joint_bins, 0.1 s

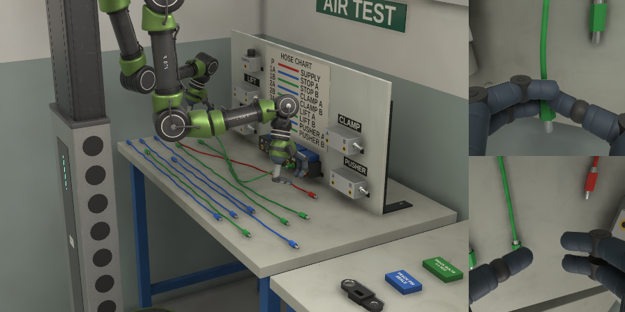R joints 16 -5 104 -18 -113 -30, 437 -354 945, 36 -9 -93, 91 22 34, 24, tips 0 -21 129, 12 20 131, -12 20 131. L joints 21 9 85 -16 -115 -28, 487 400 925, 27 6 -96, -96 10 -26, 0, tips 0 9 129, 12 1 126, -12 -12 132. Torso joints 791. Base. Camera -658 -2025 1776, 44 83 -35, 88 -47 -1

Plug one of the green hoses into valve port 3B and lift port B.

135 131 124 130 128 134 49 128 128 128 128 128 128 128 128 128 129 134 112 128 131 132 0 128 128 128 128 128 128 128 128 128 128 128 128 128
